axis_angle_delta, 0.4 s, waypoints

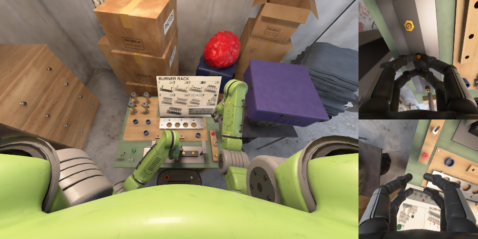R 455 -247 154, 0 0 -100, -35 94 0, 22, tips 19 -19 146, 18 19 147, -18 19 147, -18 -19 146. L 258 16 52, -3 -10 -99, 96 -28 0, 8, tips 18 12 146, 18 -12 146, -18 -5 144, -18 5 144. Base. Head 0 62. Camera 97 -1 808, 47 0 -88, 0 -100 0

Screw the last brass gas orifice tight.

right position: 0.0 0.0 0.0; gripper: 2.2; thumb: 0.0 0.1 0.0; index: 0.0 0.0 0.0; middle: 0.0 0.1 0.0; ring: 0.0 0.0 0.0
left position: -1.1 1.0 0.1; rotation: 0.00 0.00 -1.00 51.0; gripper: 0.0; thumb: 0.0 -1.4 -0.7; index: 0.0 2.1 -1.0; middle: 0.0 1.2 -0.6; ring: 0.0 -1.2 -0.6
base: 0.0 0.0 0.0
